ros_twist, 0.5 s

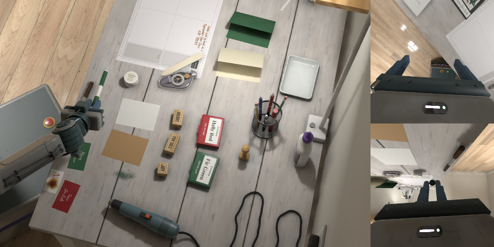R 313 -280 91, 55 57 -61, -77 64 -9, 16. L 724 239 197, 0 0 -100, 0 -100 0, 110. Camera 142 -1138 1698, 21 37 -90, 86 -50 -1

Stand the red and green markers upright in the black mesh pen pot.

right_twist: {linear: {x: 0.142, y: -0.070, z: 0.136}, angular: {x: -0.63, y: 0.10, z: 0.38}}
right_gripper: {position: 0.009}
left_twist: {linear: {x: 0.001, y: 0.000, z: 0.000}, angular: {x: 0.00, y: 0.00, z: 0.00}}
left_gripper: {position: 0.110}
